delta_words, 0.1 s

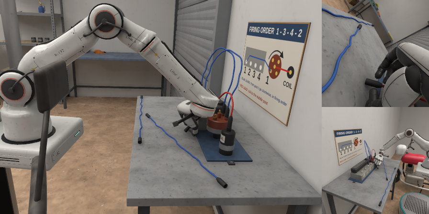R 149 456 1026, 23 88 42, -38 -31 87, 13, tips 24 42 155, 24 91 157, 9 62 105, -14 57 94, -30 55 85. Base. Camera 474, 1 33 94, 100 -4 0

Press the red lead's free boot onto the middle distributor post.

R right 1 down 1 away 1 tipaway 0t500500500i500500500m500500500r500501500l500500500 B500500500
